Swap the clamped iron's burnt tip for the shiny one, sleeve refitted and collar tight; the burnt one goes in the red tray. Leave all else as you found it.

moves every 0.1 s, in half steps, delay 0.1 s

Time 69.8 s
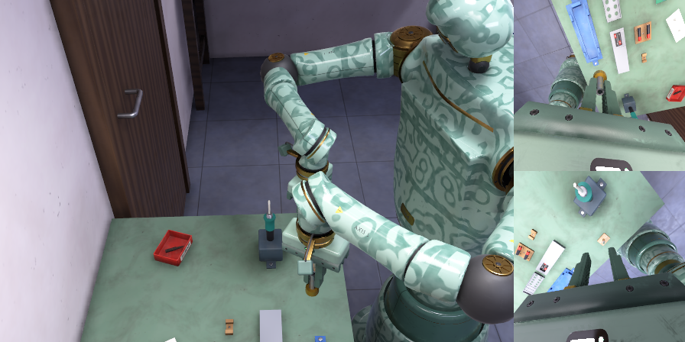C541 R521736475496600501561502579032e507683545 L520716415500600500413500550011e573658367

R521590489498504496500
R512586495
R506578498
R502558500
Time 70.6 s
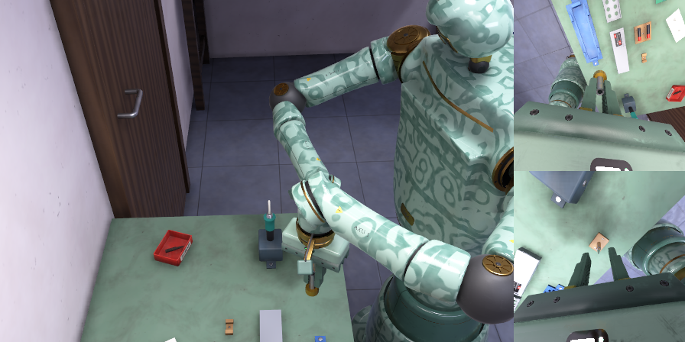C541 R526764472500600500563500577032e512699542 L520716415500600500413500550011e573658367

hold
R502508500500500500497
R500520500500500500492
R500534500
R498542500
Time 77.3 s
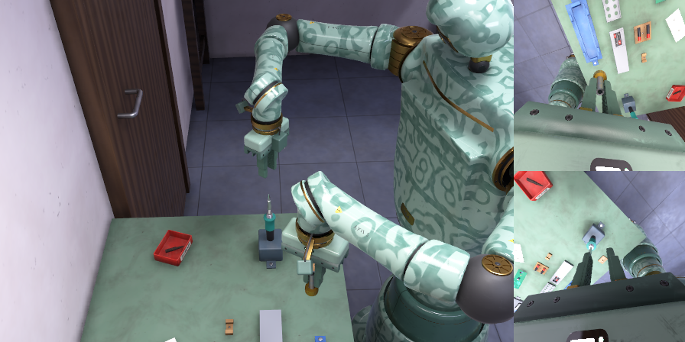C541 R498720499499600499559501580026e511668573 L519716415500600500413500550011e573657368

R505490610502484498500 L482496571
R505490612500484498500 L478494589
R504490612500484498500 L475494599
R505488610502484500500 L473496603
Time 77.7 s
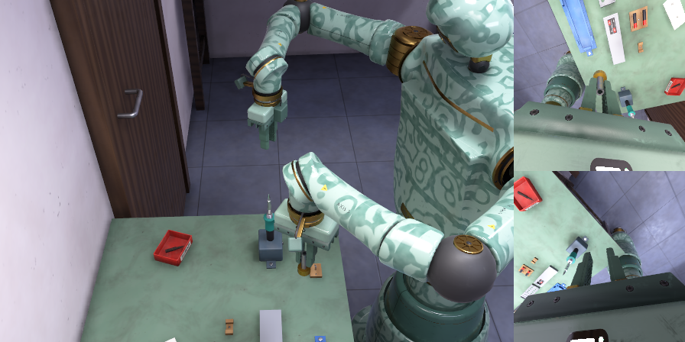C541 R499717524500600499548501588026e523666593 L516716429500600500414500550011e564655376

R505488610502482500500 L473496603
R505490602502484500500 L473494601
R503490592502486498500 L475494601e456502582
R503494568502490498500 L475496603
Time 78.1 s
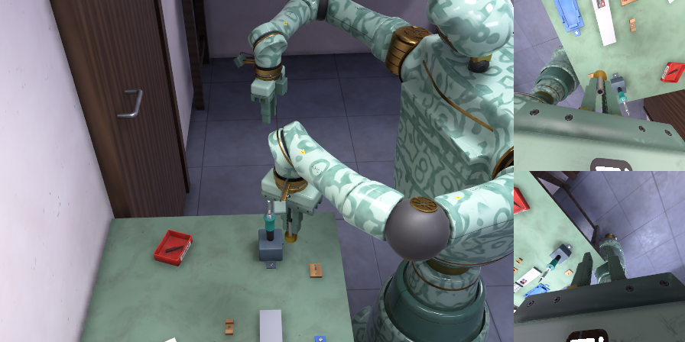C541 R500715544499600499539501592026e538666609 L511715448501600500413501550011e552653393

R502496542502494500500 L473496603
R501498520 L473496601
L473496601
L476498591
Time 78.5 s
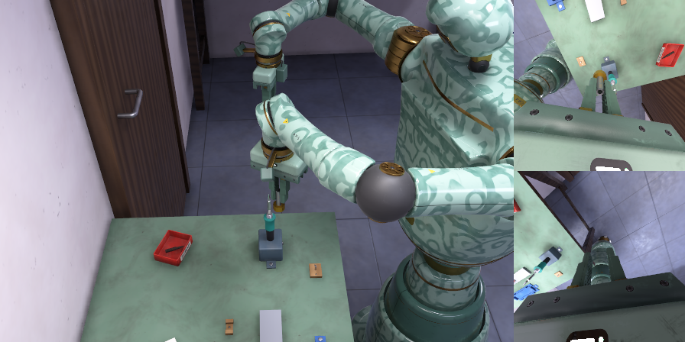C541 R500713557500600500533500595026e546667613 L504715472501600500413501550011e544653413

L480502577
L488516549
L493528526
L496532508
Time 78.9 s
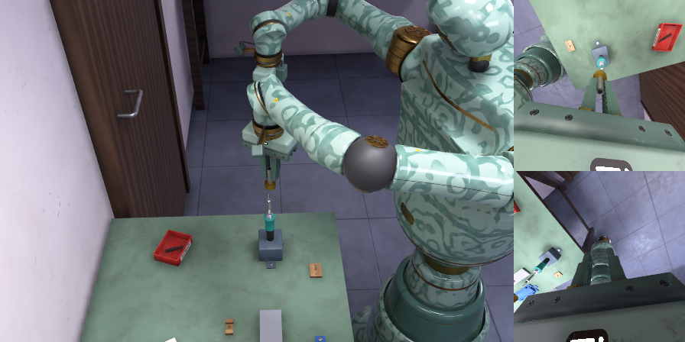C541 R500713557500600500533500595026e546667613 L500716488501600500413501550011e542655430

L498526500
L502516500
hold
hold
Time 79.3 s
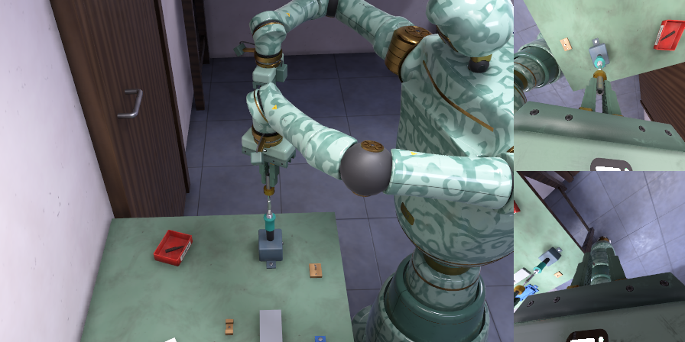C541 R500713557500600500533500594026e546667613 L500721489500600500414500550011e542659431

hold
L500508498
L498518498
L498526500
L500526500
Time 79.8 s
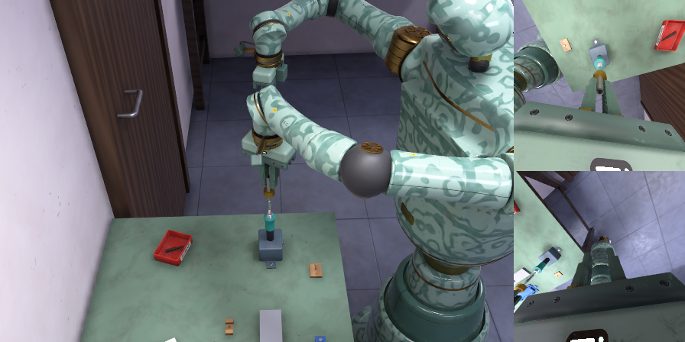C541 R500713557500600500533500594026e546667613 L500723489500600500414500550011e541660431

L502526500
L502526500
L500526500
L500526500
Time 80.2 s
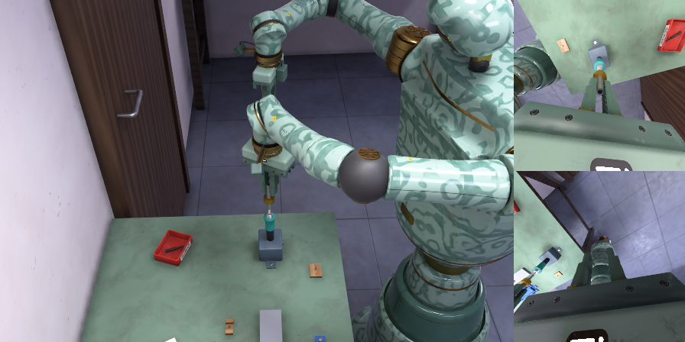C541 R500713557500600500533500594026e546667613 L499729489500600500413500550011e541664431

L500534498
L500536500
L500532500
L500526498
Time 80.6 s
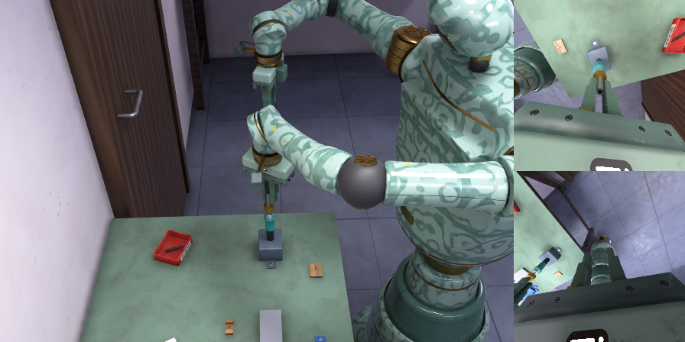C541 R500713557500600500533500594026e546667613 L499736489500600500414500550011e541668432

L500522498
L500518498500500502523
hold
L500502500500500500500
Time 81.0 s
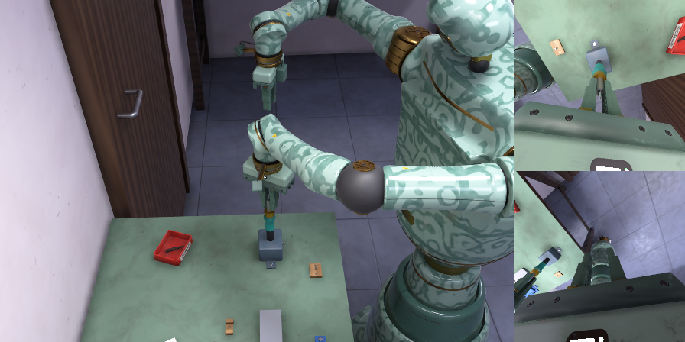C541 R500713557500600500533500594026e546667613 L499741489500600501413500550011e541671432

hold
L502500500
L502506500
L502514500
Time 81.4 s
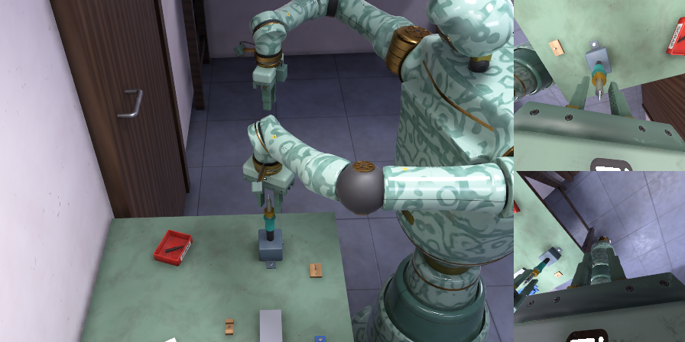C541 R500713557500600500533500594026e546667613 L499742489500600500414500550034e541671432

L502518502
L502518502
L502510500
hold
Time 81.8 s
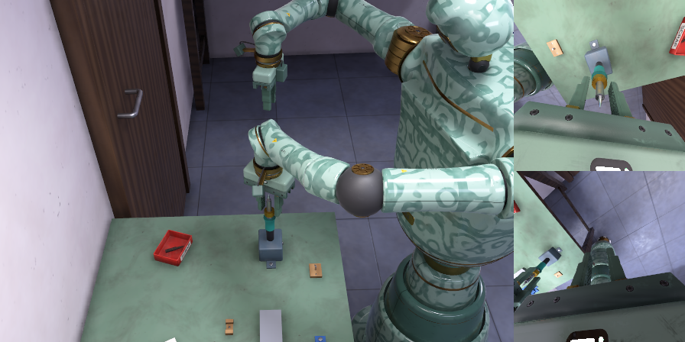C541 R500713557500600500533500594026e546667613 L500745490500600500414500550034e541673432

hold
hold
L500500500500500500466
hold
hold
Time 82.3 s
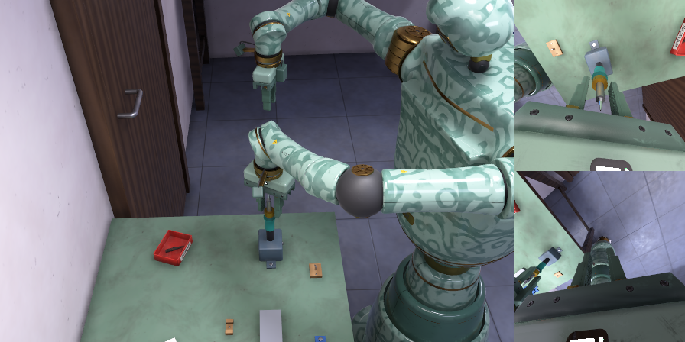C541 R500713557500600500533500594026e546667613 L500746489500600500414500550026e541674432

hold
L500500500500524500500
L500500500500566500500
L500500500500596500500
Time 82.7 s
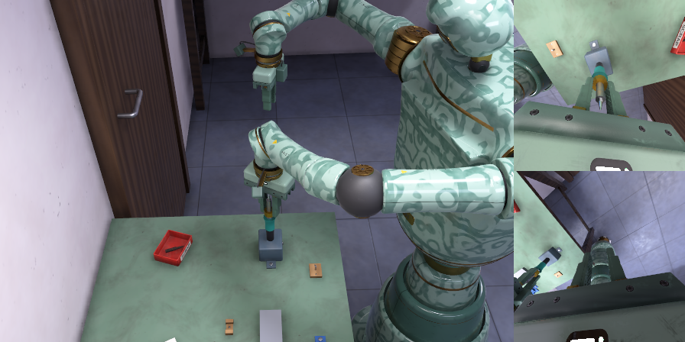C541 R500713557500600500533500594026e546667613 L500746489500600500417500555023e541674432

L500500502500608500500
L500500502500610502500
L498500502500608502500
L498500504500608500500
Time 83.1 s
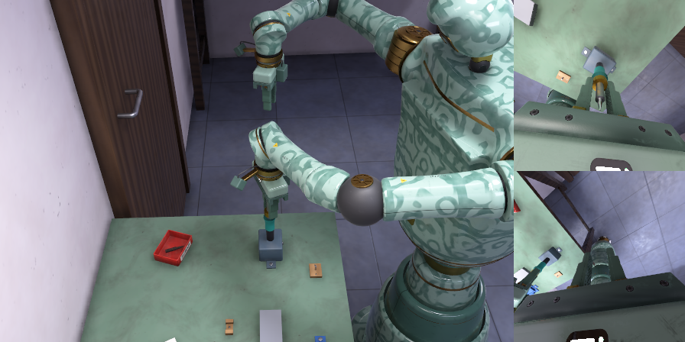C541 R500713557500600500533500594026e546667613 L500746489500600500465500594023e541679431

L498500504500612500500
L498500506500610500500
L498500508500610502500
L498500508500610502500
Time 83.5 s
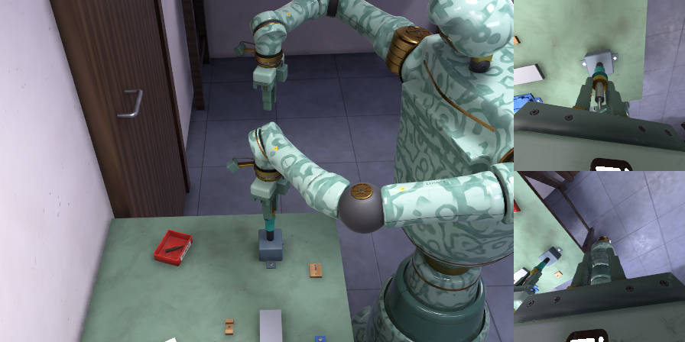C541 R500713557500600500533500594026e546667613 L500746488501600500550500587023e542683431

L500500510502610500500
L500500510502610500500
L500500510502612500500
L502500510502610500500
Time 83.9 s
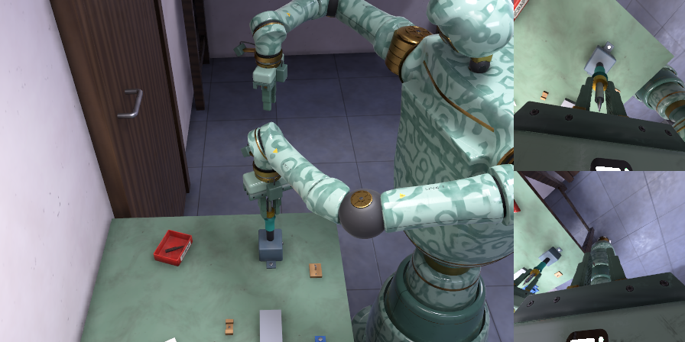C541 R500713557500600500533500594026e546667613 L499746488500600500597500526023e543687431

L501500512502610500500
L503500512502610500500
L503500512502610500500
L506502510502612500500
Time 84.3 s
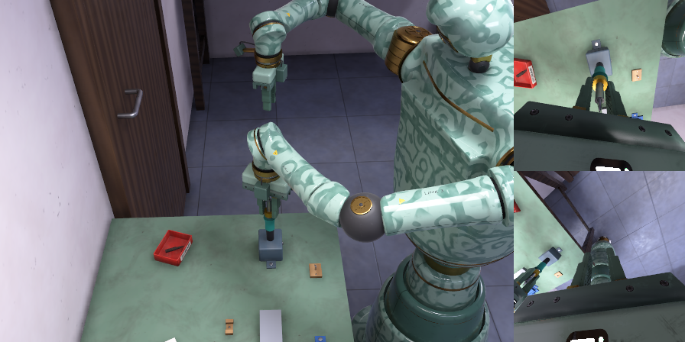C541 R500713557500600500533500594026e546667613 L499746488500600499587500450023e543690432

L506502510502610500500
L508502510502610498500
L508502508502610498500
L508502508500610498500
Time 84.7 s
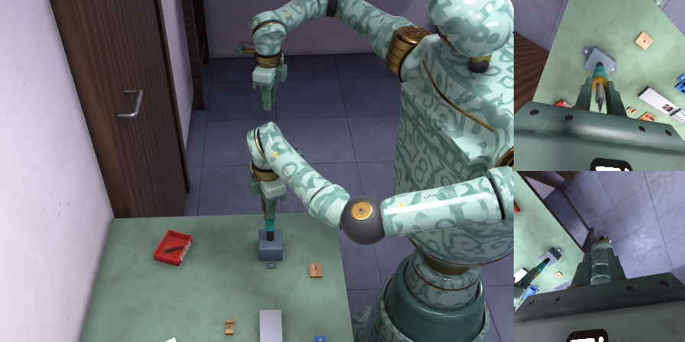C541 R500713557500600500533500594026e546667613 L498746488499600500526500403023e544693433

L508502506500610498500
L508502506500610498500
L508502504500610498500
L506502504500610498500
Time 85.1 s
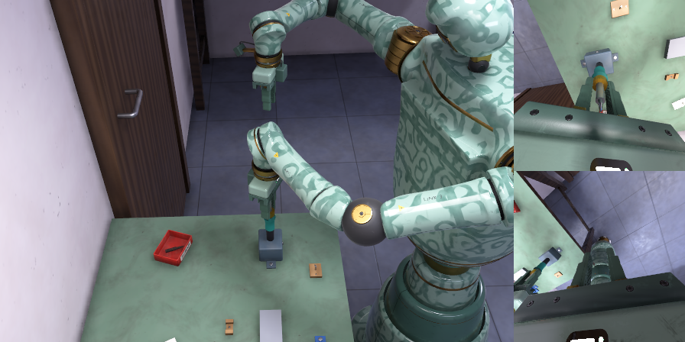C541 R500713557500600500533500594026e546667613 L498746489499600500450500413023e545696434

L506502502500610498500
L504502502500586500500
L504502500500546500500
hold
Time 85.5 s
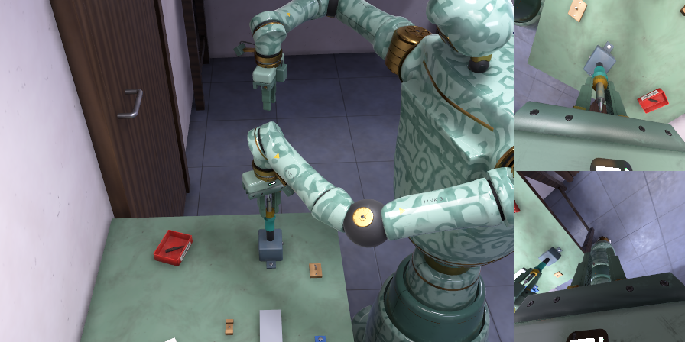C541 R500713557500600500533500594026e546667613 L499746489499600500405500469023e546698435

hold
L502500500500500498511
hold
L502500500500500500500
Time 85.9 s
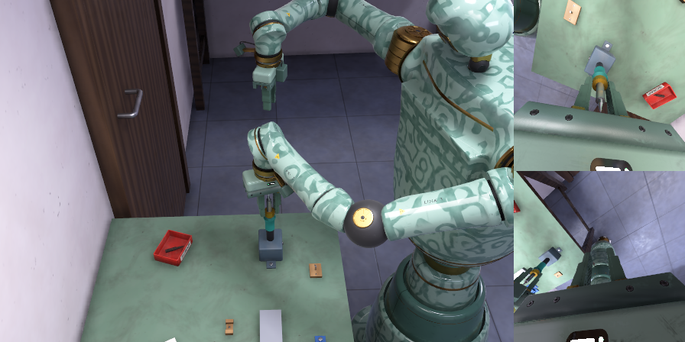C541 R500713557500600500533500594026e546667613 L499746489500600501403500474034e546698435

hold
L500500500500494500500
L500498500500456500500
L502498500500416500500
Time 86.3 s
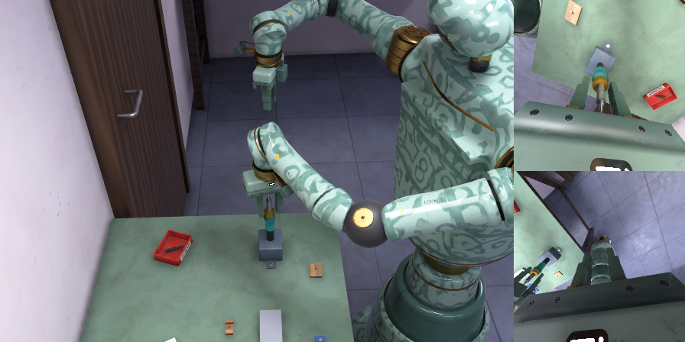C541 R500713557500600500533500594026e546667613 L499746489500600501404500473034e546698435

L502498500500396500500
L502500500500394500500
L500500500500392500500
L500498500500392500500
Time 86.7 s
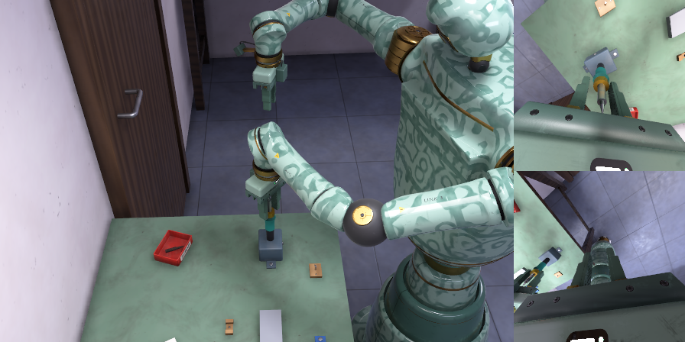C541 R500713557500600500533500594026e546667613 L499746489500600500442500419034e545696435

L502498500500390500500e492482492
L502500500500390500500
L500498498500392500500
L502498498502390500500
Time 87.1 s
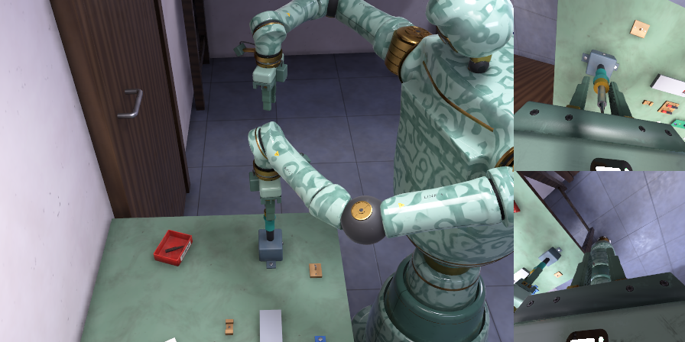C541 R500713557500600500533500594026e546667613 L499746490500600500516500401034e544693433

L502498500502390500500
L502500500500390498500
L502500500500392498500
L500498500500392500500
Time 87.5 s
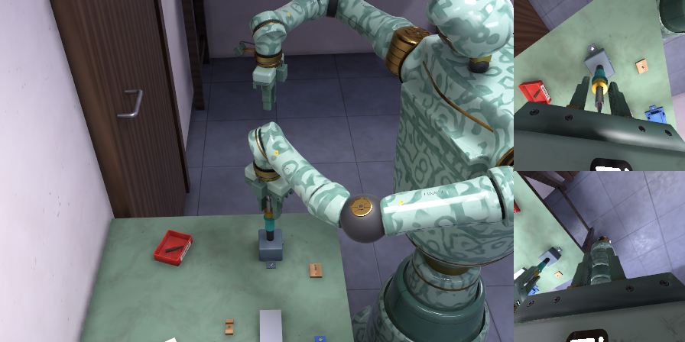C541 R500713557500600500533500594026e546667613 L499746489500600501582500442034e543691432

L500498500500392500500
L502498500500390500500
L502500500500390500500
L502500498502390500500
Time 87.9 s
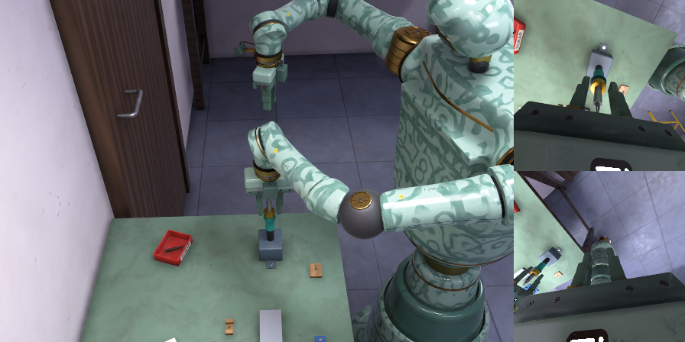C541 R500713557500600500533500594026e546667613 L499746490500600500599500516034e543687432

L500498500502392500500
L500498500502392500500
L502498500500394498500
L502498500500392498500
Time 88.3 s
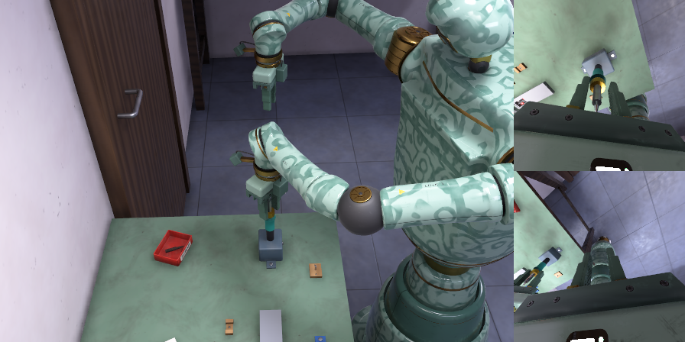C541 R500713557500600500533500594026e546667613 L499746489499600501558500581034e542684431

L502498500500390500500
L500500498500390500500
L500498500502392500500
L502498500502392500500
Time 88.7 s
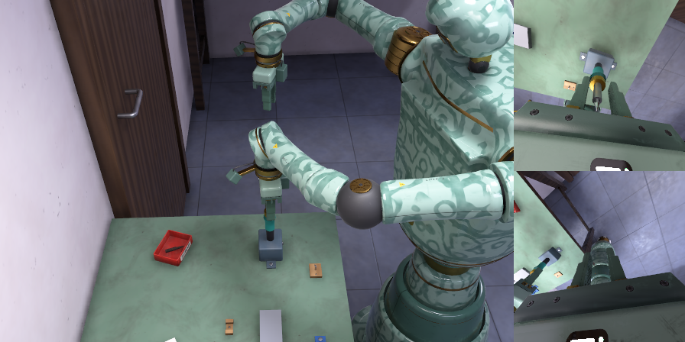C541 R500713557500600500533500594026e546667613 L499746489500600500483500599034e541680432

L502498500500392500500
L502500500500400500500
L500498500502436500500
L500498498502476500500
